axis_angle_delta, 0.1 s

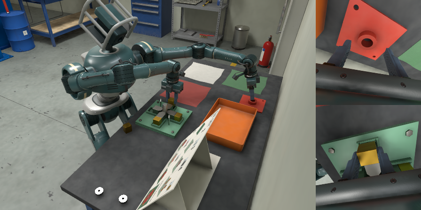R 306 195 71, 1 0 -100, 94 33 1, 36. L 561 589 68, 20 16 -97, -58 81 1, 70. Base. Camera 1071 -571 819, -61 53 -58, 66 75 -1

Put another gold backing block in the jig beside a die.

right position: 0.1 -0.3 0.1; rotation: 0.75 0.66 0.00 0.7; gripper: 2.6
left position: 0.0 0.0 0.0
base: 0.0 0.0 0.0
